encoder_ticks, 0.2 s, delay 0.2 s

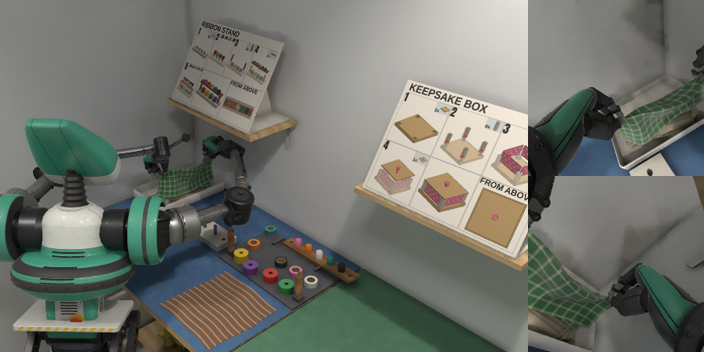R joints 96 55 -68 67 116 -36 -49, 771 -302 156, 51 21 -83, 63 56 53, 0, tips 16 42 123, 21 53 126, 4 52 124, -13 47 122, -28 49 110. L joints 119 -13 -92 59 54 -94 111, 642 -150 154, 28 -12 -95, -78 -60 -15, 0, tips 15 -45 122, 23 -57 126, 3 -55 125, -13 -50 122, -28 -52 109. Torso joints 115. Base. Camera -1275 -537 1165, 88 1 -47, 1 -100 1
3139,2668,1272,2809,3372,1642,1487,0,16,42,123,21,53,126,4,52,124,-13,47,122,-28,49,110,3401,1898,1002,2721,2658,983,3316,0,15,-45,122,23,-57,126,3,-55,125,-13,-50,122,-28,-52,109,115,0,0,2048

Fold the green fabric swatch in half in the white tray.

3139,2668,1273,2808,3373,1640,1485,0,17,55,118,20,42,122,4,49,123,-13,47,122,-27,50,110,3400,1898,1002,2721,2657,983,3316,0,19,-69,109,20,-40,118,4,-46,121,-13,-50,122,-28,-52,109,115,0,0,2048
